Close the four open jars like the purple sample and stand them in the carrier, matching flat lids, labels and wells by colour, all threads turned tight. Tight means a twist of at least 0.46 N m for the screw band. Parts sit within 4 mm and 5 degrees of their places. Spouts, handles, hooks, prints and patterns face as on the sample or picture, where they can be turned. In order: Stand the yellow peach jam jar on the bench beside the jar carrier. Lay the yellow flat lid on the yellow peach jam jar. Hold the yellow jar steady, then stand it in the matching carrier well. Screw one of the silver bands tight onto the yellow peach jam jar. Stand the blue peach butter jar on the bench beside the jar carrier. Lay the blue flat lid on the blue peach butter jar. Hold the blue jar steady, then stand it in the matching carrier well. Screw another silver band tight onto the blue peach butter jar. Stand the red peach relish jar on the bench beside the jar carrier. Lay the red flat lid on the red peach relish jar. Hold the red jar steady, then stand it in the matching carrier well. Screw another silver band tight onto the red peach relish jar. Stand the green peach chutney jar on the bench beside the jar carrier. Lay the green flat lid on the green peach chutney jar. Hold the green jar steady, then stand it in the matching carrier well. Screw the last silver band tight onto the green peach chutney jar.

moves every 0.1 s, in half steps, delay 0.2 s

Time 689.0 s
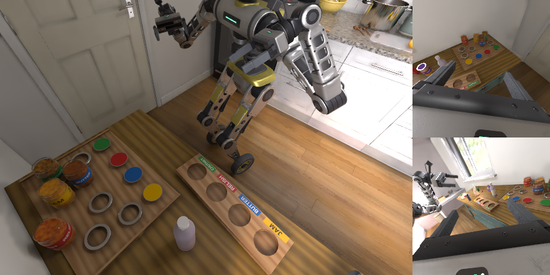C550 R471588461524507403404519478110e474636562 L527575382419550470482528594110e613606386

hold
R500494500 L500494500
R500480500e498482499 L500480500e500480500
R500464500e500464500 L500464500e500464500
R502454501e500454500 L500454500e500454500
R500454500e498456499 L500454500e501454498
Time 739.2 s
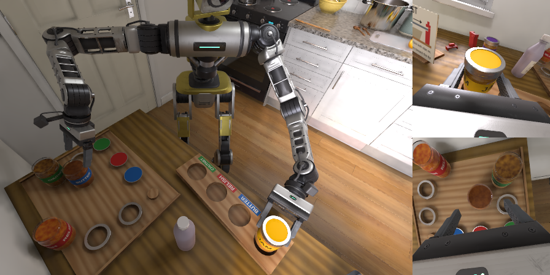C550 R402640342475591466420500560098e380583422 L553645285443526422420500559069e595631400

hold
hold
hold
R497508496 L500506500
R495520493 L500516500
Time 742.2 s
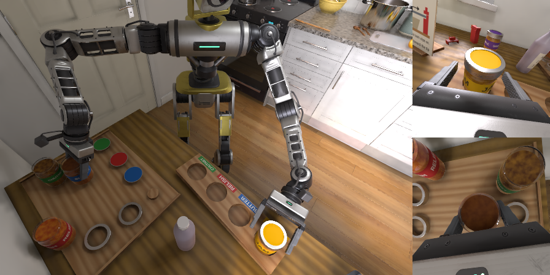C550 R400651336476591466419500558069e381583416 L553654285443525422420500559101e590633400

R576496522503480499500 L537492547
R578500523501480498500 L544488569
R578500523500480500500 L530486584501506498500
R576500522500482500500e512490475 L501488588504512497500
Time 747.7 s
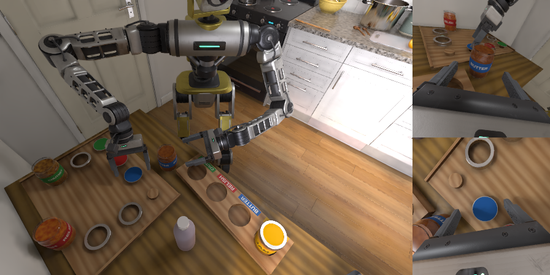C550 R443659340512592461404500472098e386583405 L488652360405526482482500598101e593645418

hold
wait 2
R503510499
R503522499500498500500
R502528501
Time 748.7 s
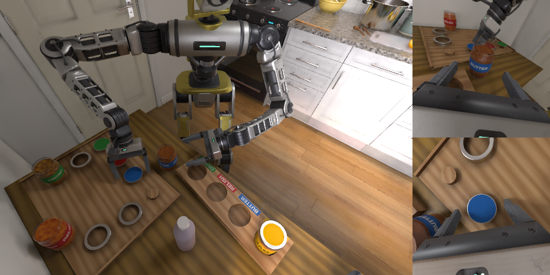C550 R442665341512592462404500471098e386585406 L488652360405526482482500598101e593645418

hold
hold
R500500500500500500465
hold
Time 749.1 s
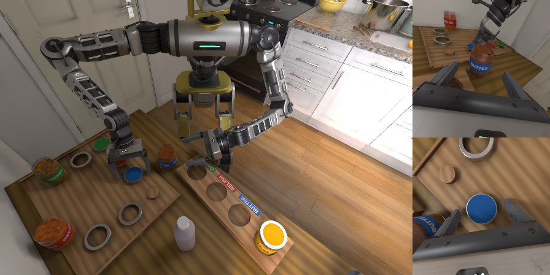C550 R442666341512592462404500471098e386585405 L488652360405526482482500598101e593645418

hold
hold
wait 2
R500486500
R502470501
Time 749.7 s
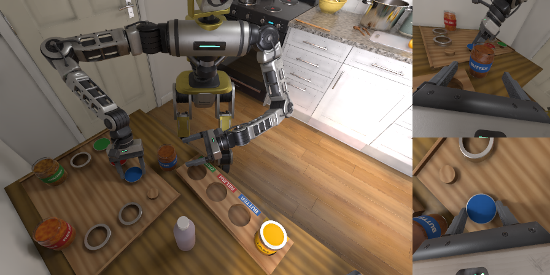C550 R442666341512592462404500471065e386585405 L488652360405526482482500598101e593645418

R507444504
R518426509500502500500
R538420519e503474499
R559428529500504500500e512470481
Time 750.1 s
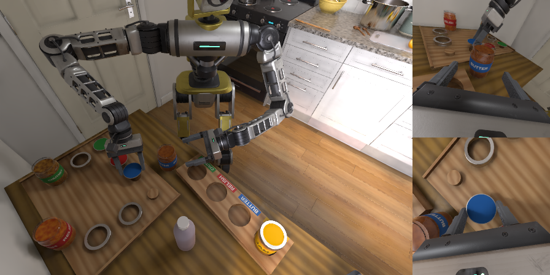C550 R443657341512591461404500471065e385584407 L488652359405526482482500598101e593645418

R574444539502504501500
R582464542502504501500
R582488542500504500500
R576504540500504500500
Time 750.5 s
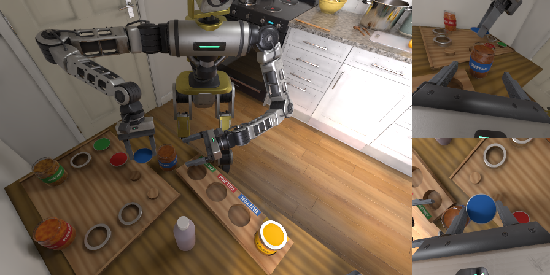C550 R456643348511592462404500473065e387578404 L488652360405526482482500598101e593645418

R558510531
R538508519500502500500e530496466
R516506508e514494485
hold
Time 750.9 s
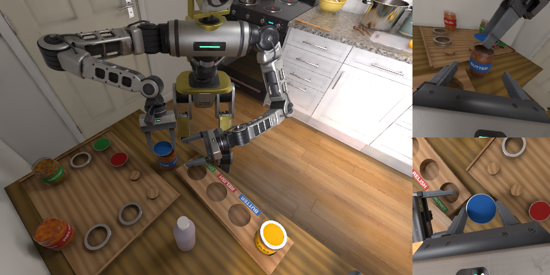C550 R471643355509592461403500476065e396576392 L488652359405526482481500598101e593645418

hold
hold
hold
R500508500
R500516500
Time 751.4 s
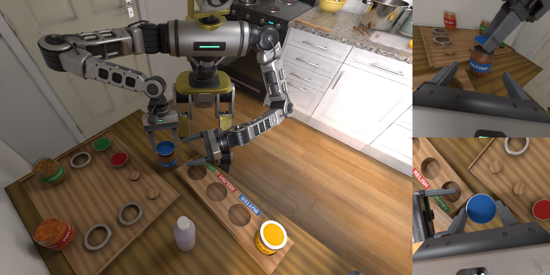C550 R472644356509592461403500476065e398576390 L488652360405526482482500598101e593645418

R500520500
R500520500
R500514500
R500508500
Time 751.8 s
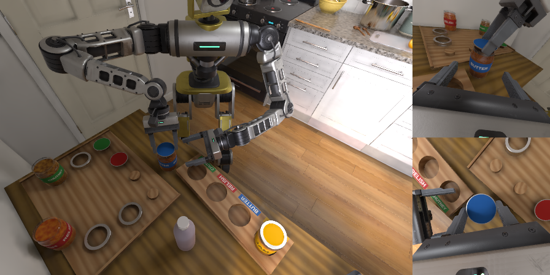C550 R472646356509592461403500476065e398577389 L488652359405526482482500598101e593645418

hold
R500502500500500500533
hold
hold
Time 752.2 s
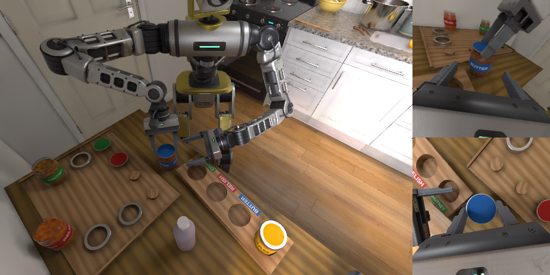C550 R472648356510592461403500476065e398578389 L488652360405526482482500598101e593645418

hold
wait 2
R500486500 L486504497
R496470500502498501500 L468510493
R471458499504486506500 L443514490
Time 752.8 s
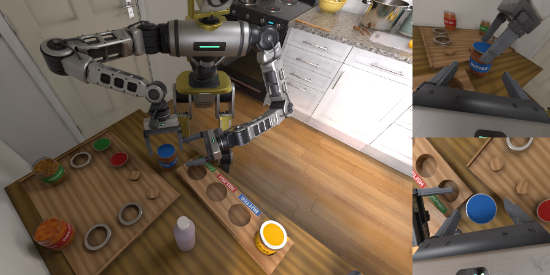C550 R472648356510592461403500476098e398578389 L488652360405526482482500598101e593645418

R445458499505472513500 L427514486
R422480500506458519500 L433508487
R407504499507448521500 L455504491
R400518500509444522500 L479500494
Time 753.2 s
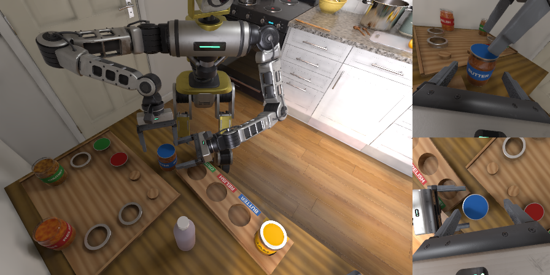C550 R466641356509593464406496466098e393575395 L477655357405525482482500598101e583647414

R400520500509442522500 L490500497498500499460
R400522500510442521500
R400522500509442518500 L498500499500500500500
R400524500510442516500 L500500500
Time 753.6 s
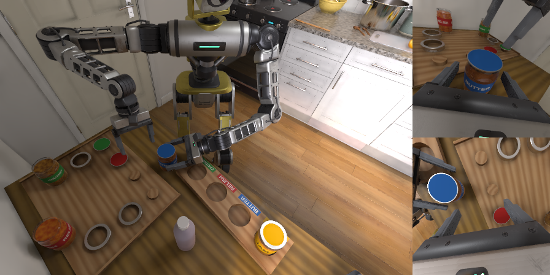C550 R446643356507596473428486432098e383579412 L470655356405526482482500598080e578647412

R401526498510442516500
R402528499511442514500
R402530499512442512500
R402532499510442512500
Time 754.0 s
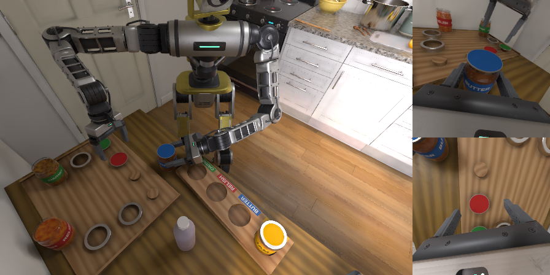C550 R424648356505598483464486408098e380583423 L470655356405526482482500598069e578647412

R404534500511442510500
R406534501512444508500
R413532500510448507500
R434524499508460506500
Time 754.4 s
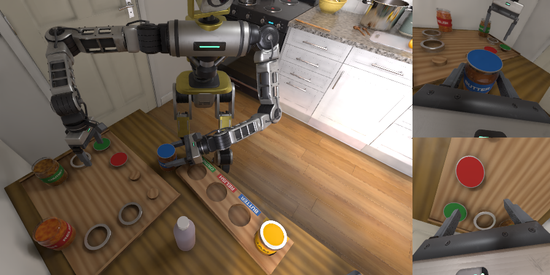C550 R403655356502600493506493400098e379585427 L470655356405526482482500598069e578647412

R458516499505474503500
R480508499504486502500
hold
R500500500
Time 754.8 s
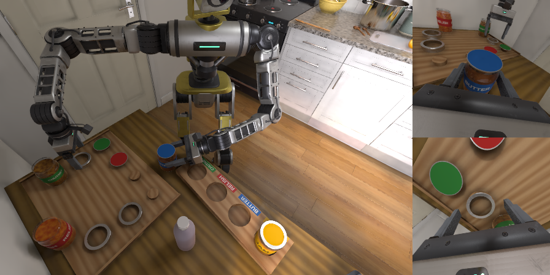C550 R389660356500600500535499406098e379585425 L470655356405526482482500598069e578647412

hold
hold
R500510500
R500522500
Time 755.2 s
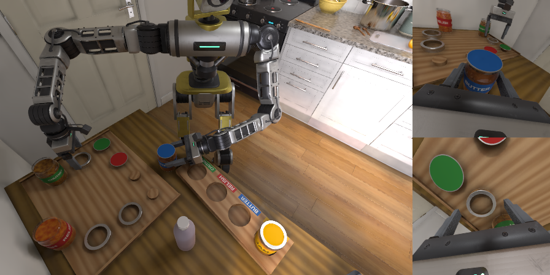C550 R388661356500600500537500407098e379585425 L470655356405526482482500598069e578647412

R500528500
R500528500
R500520500
R500510500
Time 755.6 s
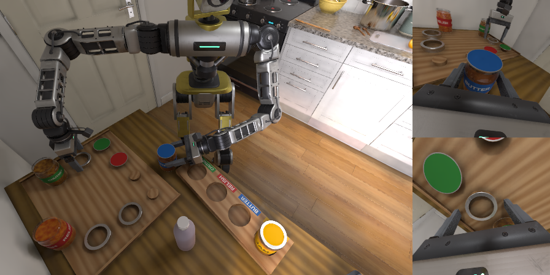C550 R388665356500600500537500407098e379585424 L470655356405526482482500598069e578647412

hold
hold
R500500500500500500469
hold
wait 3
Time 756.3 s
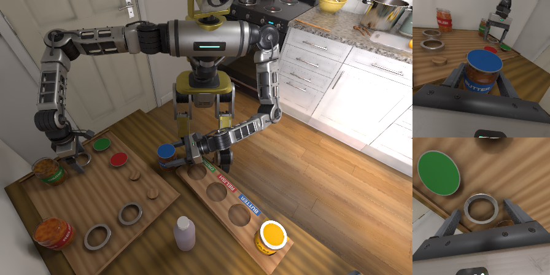C550 R388667356500600500537500407098e380586423 L470655356405526482482500598069e578647412

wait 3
R500500500500500500494
hold
hold
R500484500
R501466498
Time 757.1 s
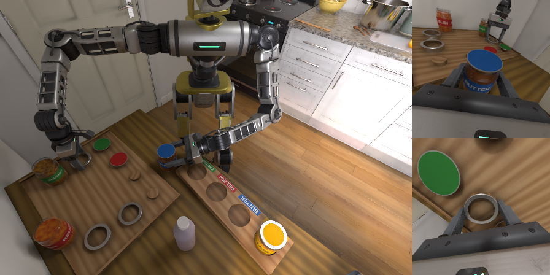C550 R388667356500600500537500407072e380586423 L470655356405526482482500598069e578647412

R510440498498494499500
R524422501500484500500
R550428502500464500500
R575448501500444500500
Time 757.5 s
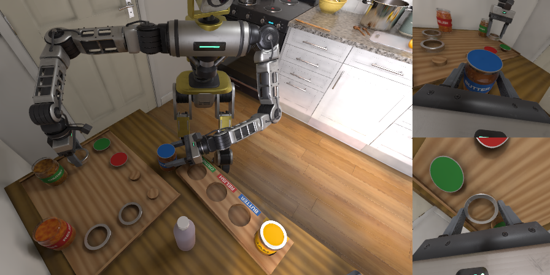C550 R389658356500600499540499408072e379585425 L470655356405526482482500598069e578647412

R589466501500434500500
R594474499500434500500
R593480501502434501500
R593484501503432499500
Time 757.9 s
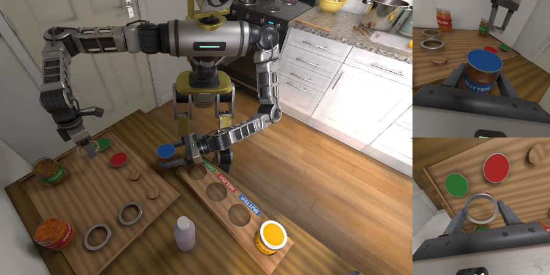C550 R405647356500600499573500432072e379584424 L470655356405526482482500598069e578647412

R593486501501432498500e519482453
R593486501500434500500
R593488501500434500500
R595492502501434498500
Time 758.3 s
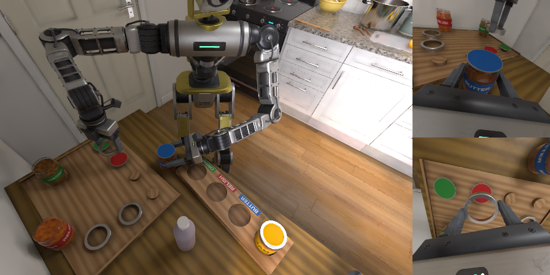C550 R425644356500600500597500476072e382581415 L470655356405526482482500598069e578647412

R594492499501434498500
R593494501500434500500e543480436
R593496501498434499500
R593498501498434499500
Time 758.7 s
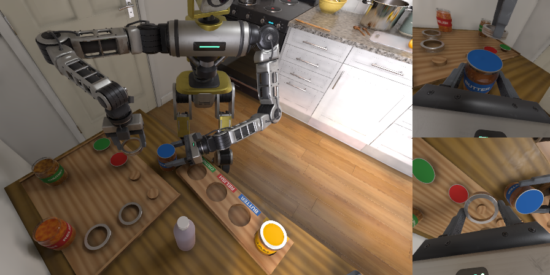C550 R445642356500600500597500525072e388578402 L470655356405526482482500598069e578647412

R589500501501436498500
R580500500501442498500
R560500501500456500500
R538500501500472500500
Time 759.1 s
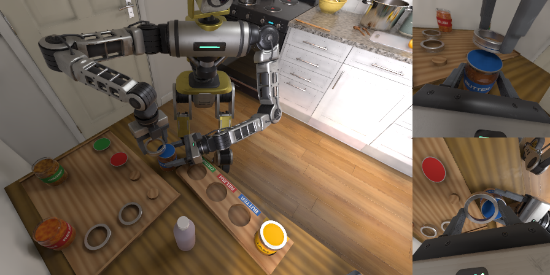C550 R465642356500600500574500568072e399575389 L470655356405526482482500598069e578647412

R518500500
hold
R500500500500500500500
hold
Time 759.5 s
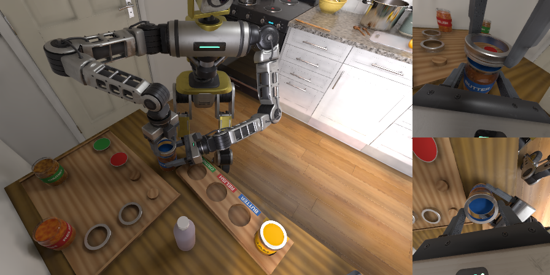C550 R472642356500600500561500580072e406575383 L470655356405526482482500598069e578647412

hold
R497510501
R497518501
R499522502
R500520500
R500514500
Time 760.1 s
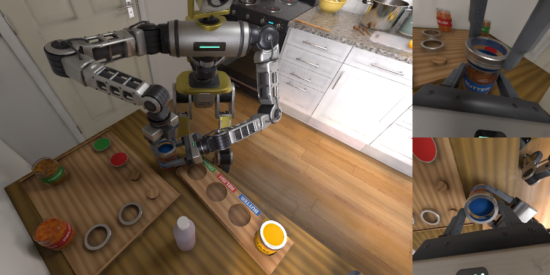C550 R472644356500600500560500580072e406576383 L470655356405526482482500598069e578647412

R500508500
R500504500
hold
hold
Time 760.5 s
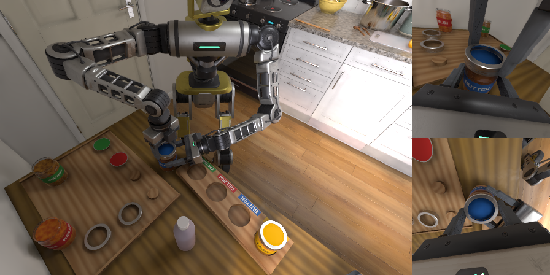C550 R472647356500600500561500580072e406578382 L470655356405526482482500598069e578647412

hold
R500508500
R500514500500502500500
R500510500500514500500e504500497
R501508498500530500500e504498497
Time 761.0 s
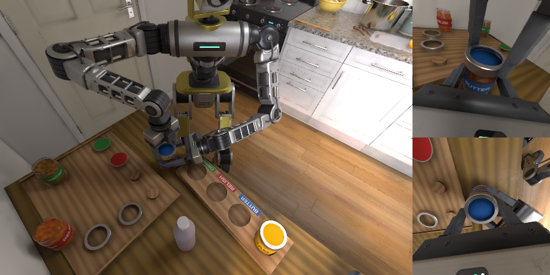C550 R472648356500600500561500580072e406578382 L470655356405526482482500598069e578647412

R500508500500558500500e500496500
R500508500500582500500
R500508500500598500500
R501508498500604500500
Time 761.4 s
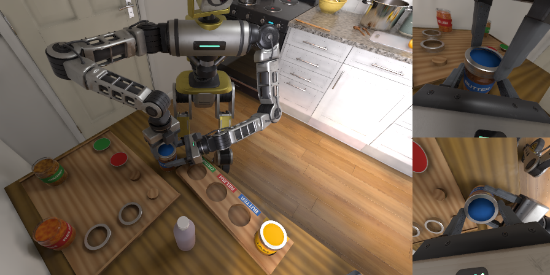C550 R472648356500600500577500564072e406577382 L470655356405526482482500598069e578647412

R501508498500608500500
R501506498500608500500e497500501
R500506500500608500500
R498506499500608500500
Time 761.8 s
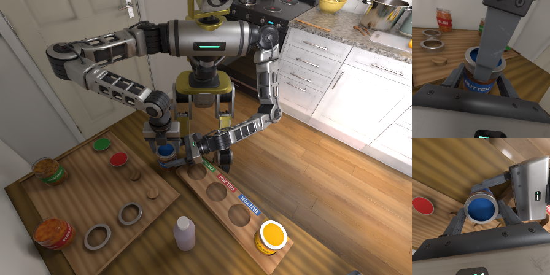C550 R472648356500600500600500495072e406578382 L470655356405526482482500598069e578647412

R498506499500608500500
R498506499500608500500e500498500
R498506499500608500500
R498506499500608500500
